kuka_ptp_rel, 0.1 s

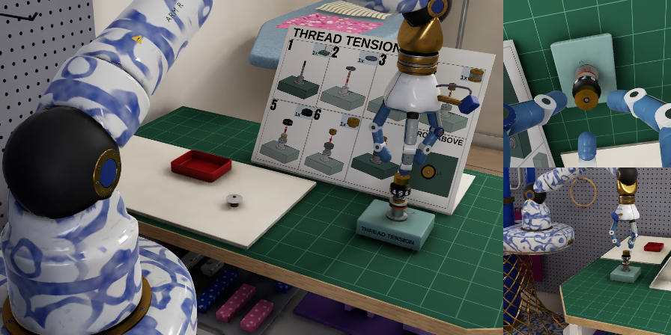R joints -8 57 -56 72 47 74 172, 590 -205 138, 0 0 -100, -77 64 0, 42, tips 0 -29 147, 25 14 147, -25 15 147. Torso joints 445. Base. Camera -349 -438 551, 80 43 -42, 49 -87 2

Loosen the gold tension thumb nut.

PTP_REL {A1 0.06, A2 0.47, A3 0.33, A4 0.31, A5 0.32, A6 -0.72, A7 -0.20}
GRIP(42.4)
